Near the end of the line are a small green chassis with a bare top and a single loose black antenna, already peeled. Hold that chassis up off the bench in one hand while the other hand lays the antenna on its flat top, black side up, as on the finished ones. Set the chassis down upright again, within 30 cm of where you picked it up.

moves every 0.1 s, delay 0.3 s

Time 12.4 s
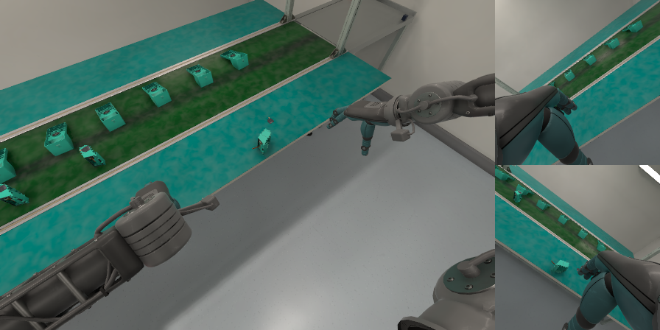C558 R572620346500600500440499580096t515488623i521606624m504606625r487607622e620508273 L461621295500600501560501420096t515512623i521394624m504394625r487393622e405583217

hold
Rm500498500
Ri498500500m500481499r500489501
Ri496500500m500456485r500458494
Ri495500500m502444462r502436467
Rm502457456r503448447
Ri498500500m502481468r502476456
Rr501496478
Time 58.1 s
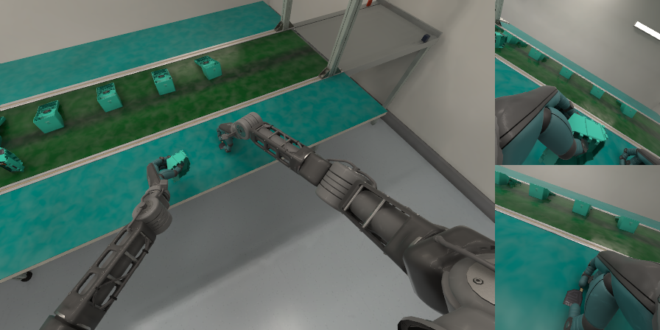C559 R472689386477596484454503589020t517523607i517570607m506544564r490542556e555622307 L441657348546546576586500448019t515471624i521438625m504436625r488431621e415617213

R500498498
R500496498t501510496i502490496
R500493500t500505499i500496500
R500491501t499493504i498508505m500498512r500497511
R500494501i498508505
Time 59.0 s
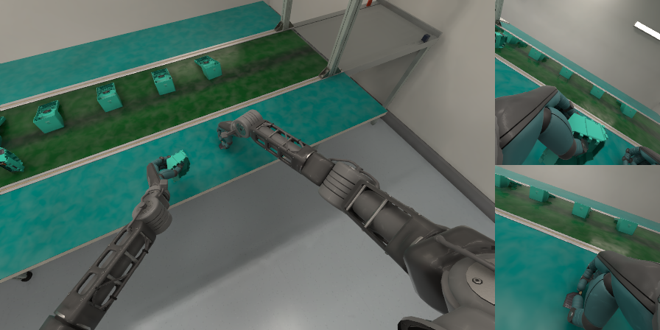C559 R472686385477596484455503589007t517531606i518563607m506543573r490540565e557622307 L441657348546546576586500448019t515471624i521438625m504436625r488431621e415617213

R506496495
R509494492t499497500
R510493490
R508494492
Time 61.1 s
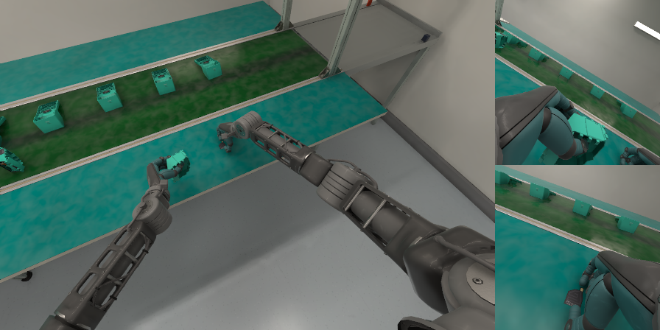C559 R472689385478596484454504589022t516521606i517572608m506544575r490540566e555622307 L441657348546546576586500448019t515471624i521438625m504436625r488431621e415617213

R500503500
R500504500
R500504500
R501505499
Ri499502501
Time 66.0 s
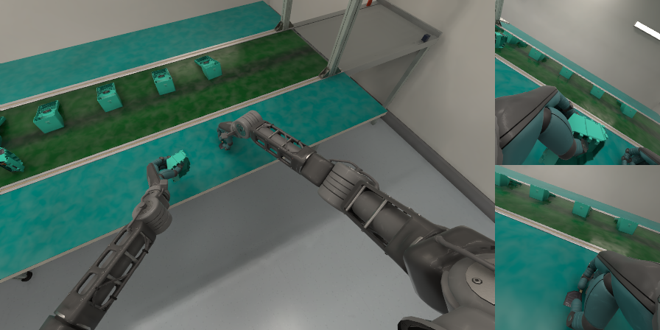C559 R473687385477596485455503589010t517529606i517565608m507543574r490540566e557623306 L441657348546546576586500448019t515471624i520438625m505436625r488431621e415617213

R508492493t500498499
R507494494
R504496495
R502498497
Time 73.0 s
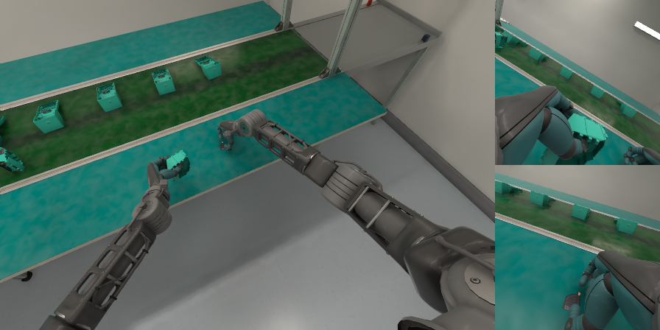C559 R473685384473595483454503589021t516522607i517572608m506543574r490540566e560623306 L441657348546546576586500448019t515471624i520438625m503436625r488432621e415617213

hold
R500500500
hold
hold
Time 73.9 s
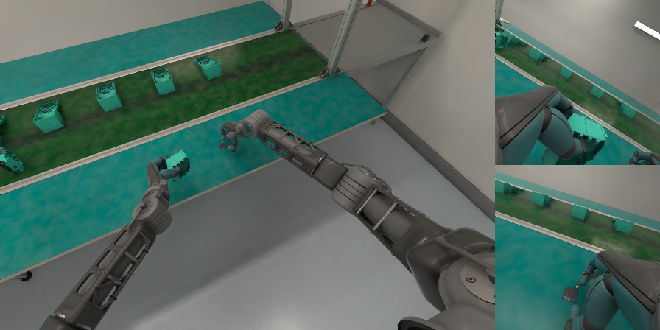C559 R476683382474595483454504589022t516521606i517573608m506543574r490540566e565625305 L441657348546546576586500448019t515471624i520438625m503436625r488432621e415617213

R493511505502498498500
R497511503
R499508502 Lt500482495r500501500
R500504501
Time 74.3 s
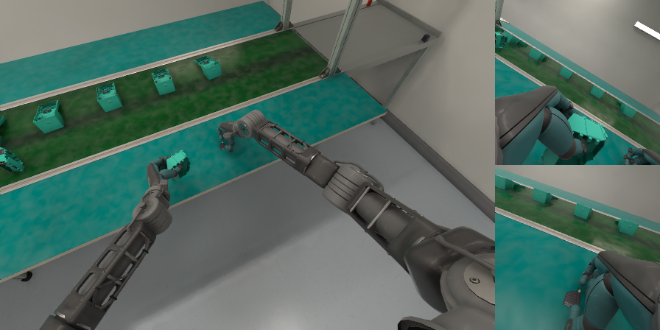C559 R473687384477596484452503588022t516521606i517573608m506543574r490540566e558623306 L441657348546546576586500448019t515471624i520438625m503436625r488432621e415617213

hold
R500501500
hold
hold
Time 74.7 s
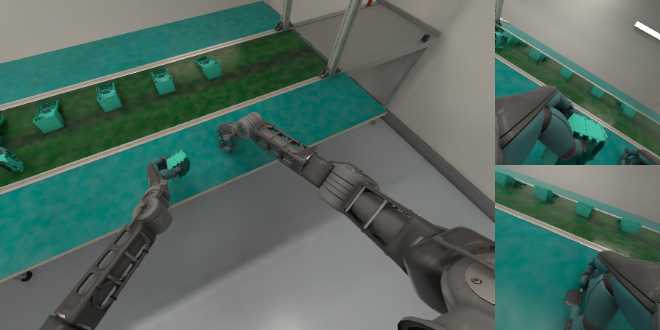C559 R473689385477596484452503588022t516521606i517573608m506543574r490540566e557623306 L441657348546546576586500448019t515471624i520438625m503436625r487432621e415617213

R500501500
R500503500
R500504500
R500504499
R500505499
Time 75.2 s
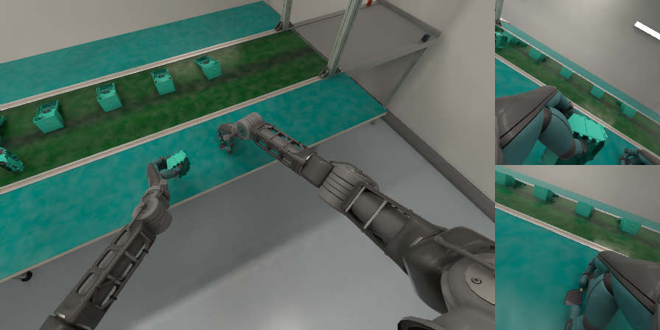C559 R473689385477596484452503588022t516521606i517573608m506543574r490540566e556623306 L441657348546546576586500448019t515471624i520438625m503436625r487432621e415617213

hold
Ri499502501
hold
hold
Ri499503501
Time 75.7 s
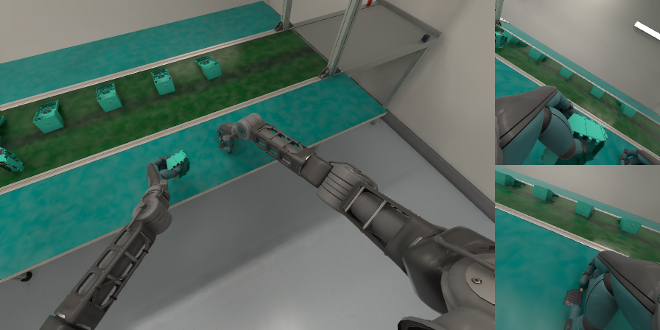C559 R473690385477596484452503588022t517521606i517572607m506543574r490540566e556623306 L441657348546546576586500448019t515471624i520438625m503436625r487432621e415617213

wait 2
Rt500505500i500497501
Ri500496501
hold
Rt500503500i500496500
Ri500501500
R501505497499500499500
Rt500499500i500498500
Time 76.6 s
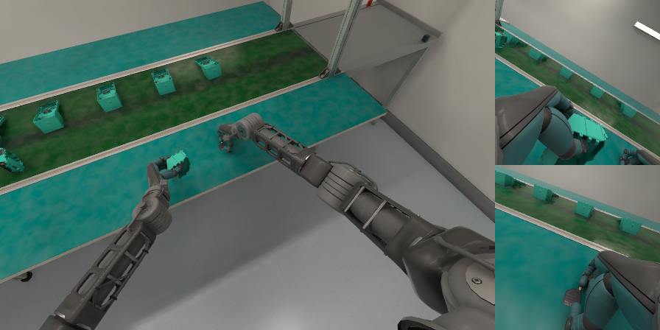C559 R472690385477596485452502588016t517525606i517569607m506543574r490540566e556623306 L441657348546546576586500448019t515471624i520438625m503436625r487432621e415617213

R501505498t500501500i500495500m501500498r500500498
R501506498t500503499i501493499m501500497r500500497
hold
Rt501504499i501494499m500500497r500500497
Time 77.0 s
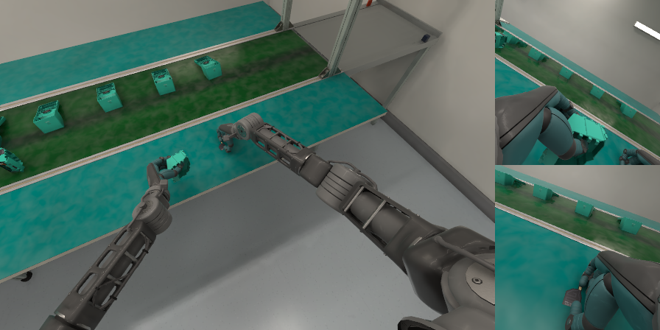C559 R472690385477596484452503588015t517526606i517569607m506543574r490540566e555623306 L441657348546546576586500448019t515471624i520438625m503436625r487432621e415617213

Rt501504500i501495499m500500497r500500497
Rt500503500m500500497
R502506497t500503500i501495499m500500497r500501497
Rm500500497
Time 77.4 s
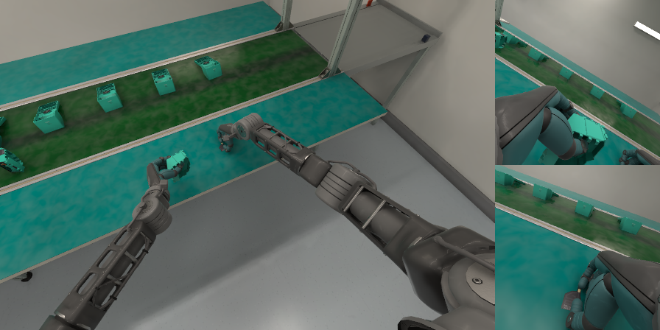C559 R472690385477596484452503588009t518530604i518564606m507543570r490540562e555623306 L441657348546546576586500448019t515471624i520438625m503436625r487432621e415617213

R502506496i500496500m500500497r500501497
Rt500499501m500500497
Ri500498501m500501498r500501499
Rt500497502i500499501m500501500
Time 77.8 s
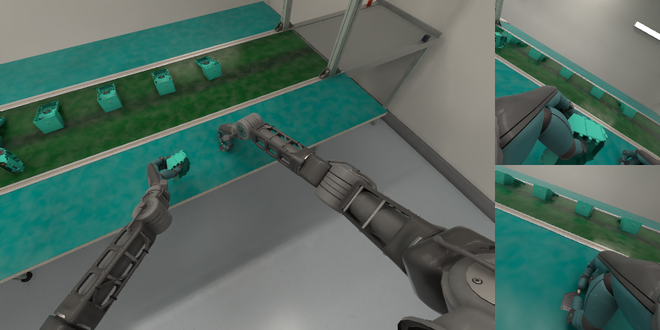C559 R472690386477596484452503588005t518533604i519562606m507543566r490541559e555623306 L441657348546546576586500448019t515471624i520438625m503436625r487432621e415617213

R501501498500500500500i500500501m500500503r500500502
R502500497i500499501m500500504r500499503
R502500496m500500504r500499504
R503499496499500499500t499496501i499503500m500500504r500499504
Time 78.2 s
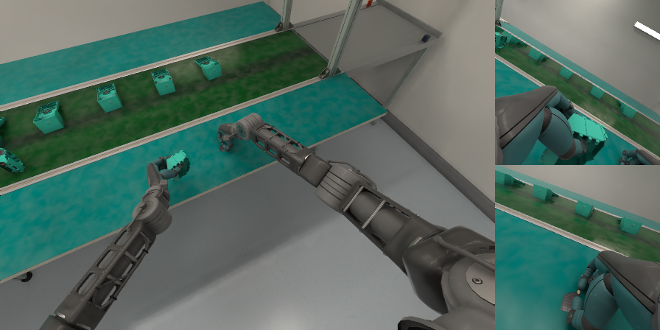C559 R472690385477596484452503588006t518532605i518562607m507544564r490542557e555623306 L441657348546546576586500448019t515471624i520438625m503436625r487432621e415617213

R504497496t499493502i499508500m500500505r500499505
R506493494t499491501i499510500m500500505r500499505
R508491492i499508500
R509490491
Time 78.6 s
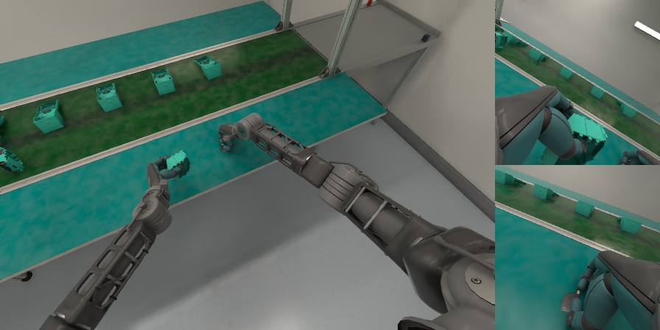C559 R473689384478596484452504588010t518529606i518563607m507544570r490541562e556623306 L441657348546546576586500448019t515471624i520438625m503436625r487432621e415617213

R508491491500499500500
R506493493
R504496496
R502498499499500500500
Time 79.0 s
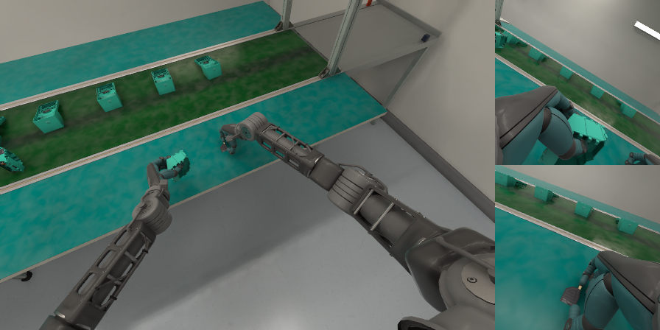C559 R476686381478596484452503588022t517521607i517573608m507544574r490540566e563625305 L441657348546546576586500448019t515471624i520438625m503436625r487432621e415617213

R500499500
hold
hold
hold
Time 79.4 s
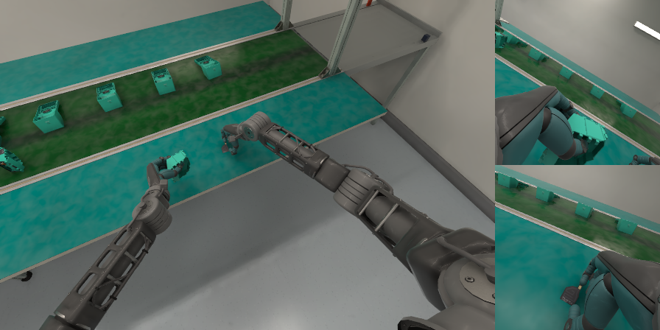C559 R478684379478596483451504587022t517521607i517573608m507544574r490540566e567626304 L441657348546546576586500448019t515471624i520438625m503436625r487432621e415617213

R499502500500502500500
R499503502500504500500 Lt502482495i500512496m501508496r499502499
R498505502500505500500
R498506502500506500500
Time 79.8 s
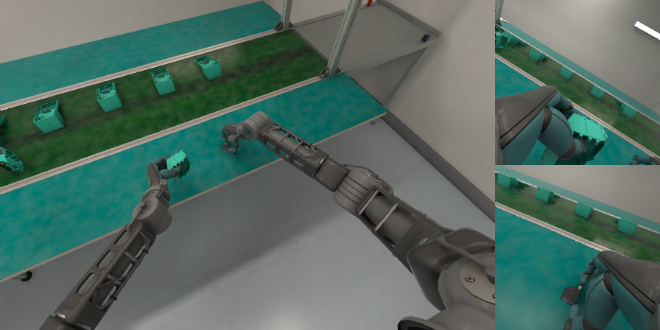C559 R478684380478596483452504587022t517521607i517573608m507544574r490540566e567626305 L441657348546546576586500448019t515471624i520438625m503436625r487432621e415617213

R498507502500507500500
R499507502500507500500
R499505501500505500500
R499504500500504500500
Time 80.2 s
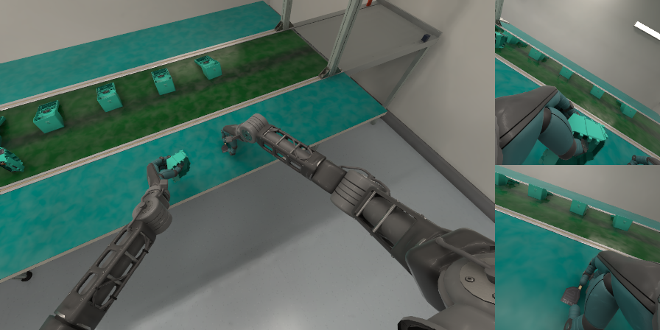C559 R477686380477596485459504591022t517521607i517573608m507544574r490540566e565626304 L441657348546546576586500448019t515471624i521438625m504436625r487432621e415617213

R499503500
R500502500500502500500
R500501501
hold
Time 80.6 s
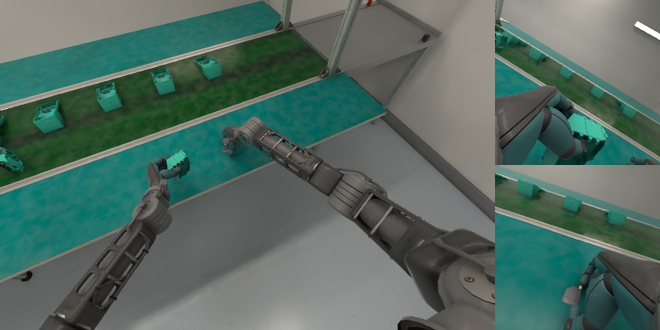C559 R477688381476596487465504594022t517521607i517573608m507544574r490540566e563627303 L441657348546546576586500448019t515471624i521438625m504436625r486432621e415617213

hold
hold
hold
R500500499500504500500 Lt500482495m501507497r501501500
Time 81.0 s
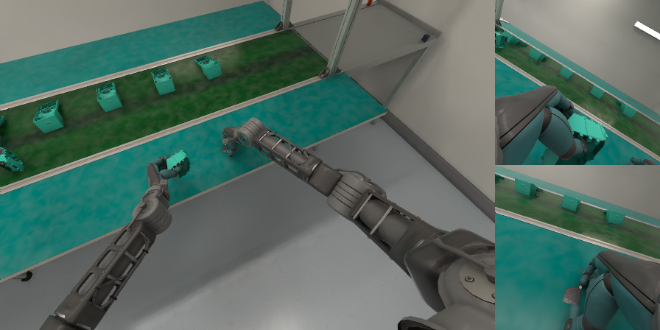C559 R477689381475596487466504594022t517521607i517573608m507544574r490540566e563627303 L441657348546546576586500448019t515471624i521438625m504436625r486432621e415617213

R499500499500508500500
R499500499500507500500
hold
hold
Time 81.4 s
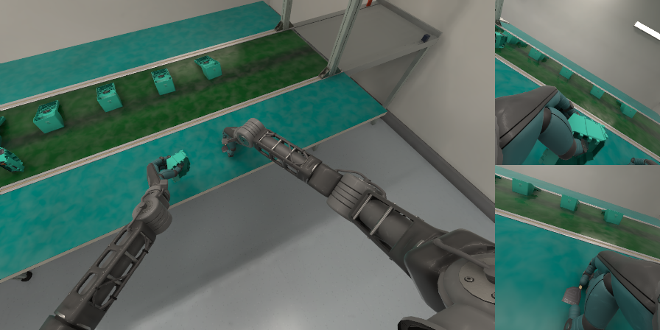C559 R476689381475596488472504596022t517521607i517573608m507544574r490540566e563628302 L441657348546546576586500448019t515471624i521438625m505436625r487432621e415617213

hold
hold
hold
hold
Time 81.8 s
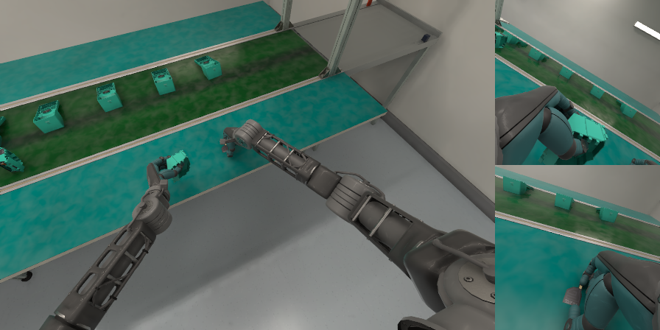C559 R476689381475596489474504597022t517521607i517573608m507544574r490540566e562629301 L441657348546546576586500448019t515471624i521438625m505436625r487432621e415617213

hold
R499501500
R499503500
R500504500
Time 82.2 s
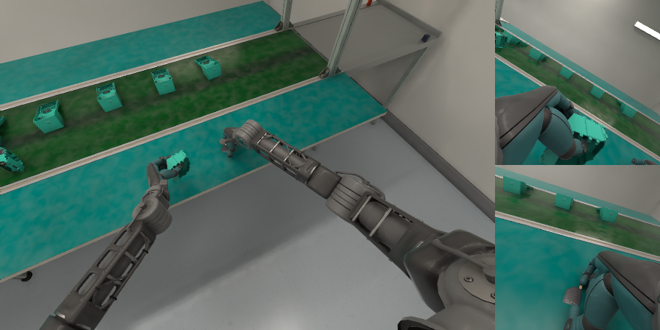C559 R476689381475596489474504597022t517521607i517573608m507544574r490540566e562629301 L441657348546546576586500448019t515471624i521438625m505436625r487432621e415617213

R501504500
R501505500
R501505499
R501505499t499500500
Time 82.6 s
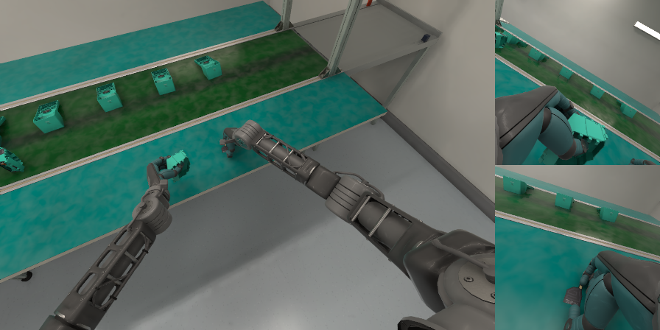C559 R476689381474596489474504596022t517521607i517572607m507544574r490540566e562629301 L441657348546546576586500448019t515471624i521438625m505436625r487432621e415617213

Ri499502502
Rt499500500
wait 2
Rt499500500i499503502
R501505498500500500500i499503503
Ri499504503
hold
Rt500505500i500497502
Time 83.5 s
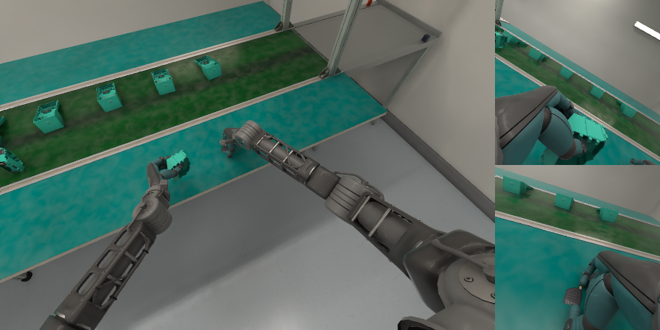C559 R476690381474596490474503597022t517521606i517571607m507544574r490540566e562629301 L441657348546546576586500448019t515471624i521438625m505436625r487432621e415617213

Ri500496501
R501505498 Lt502482495
Rt501503500i501495500
Ri500501500
hold
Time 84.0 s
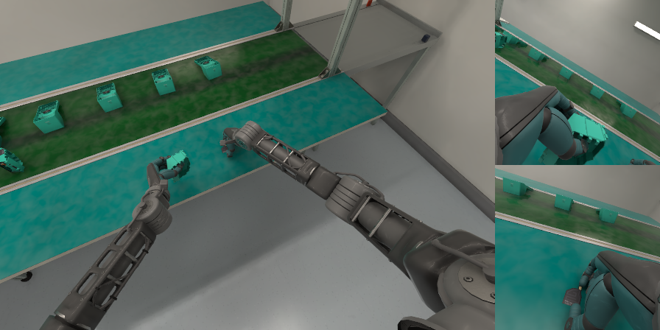C559 R476689382474596490474503597017t517525606i517569607m507544574r490540566e562629301 L441657348546546576586500448019t515471624i521438625m505436625r487432621e415617213

R501506496t500502500
Rt500498500i500498500
Rt500501500i500496500m500500498r500501498
R501505498500500499500t500503499i501493499m500500497r500500497
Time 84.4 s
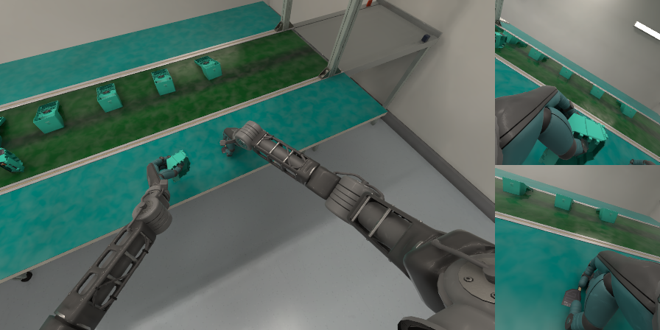C559 R476690381474596490474503597014t517528606i517569607m507544574r490540566e562629301 L441657348546546576586500448019t515471624i521438625m505436625r487432621e415617213

R501506497m500500497
Rt500504499i501494499m500500497r500500497
Ri501495499m500500497r500500497
Rt500502500i500496499m500500497
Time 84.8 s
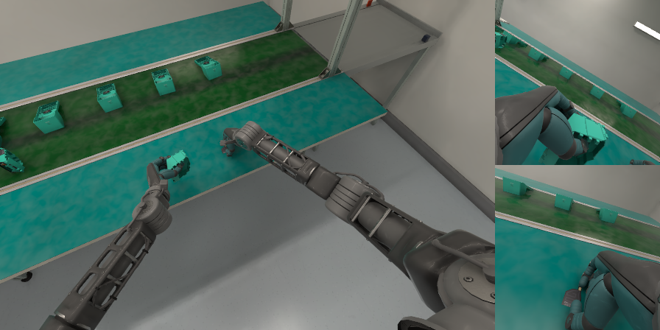C559 R476690382474596491474502597013t518528605i517568607m507544572r490541565e562629301 L441657348546546576586500448019t515471624i521438625m505436625r487432621e415617213

Rt500502500i500496499m500500497r500500497
Rt500502500i500495499m500500497
Rm500500497r500501497
Rt500501501i500496500m500500497r500501497
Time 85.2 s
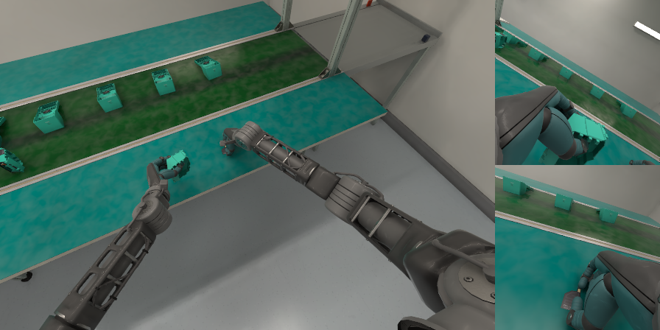C559 R476690381474596491474502597007t518532604i518564606m507544568r490540561e562629301 L441657348546546576586500448019t515471624i521438625m505436625r487432621e415617213

Rt500499501i500498500m500501498r500501498
R501501498500500500500t500497502i500499501m500501500r500501500
R501503497m500500502r500500502 Lt501482495m499506498r500502499
R501504496499500500500i500500501m500499504r500500503
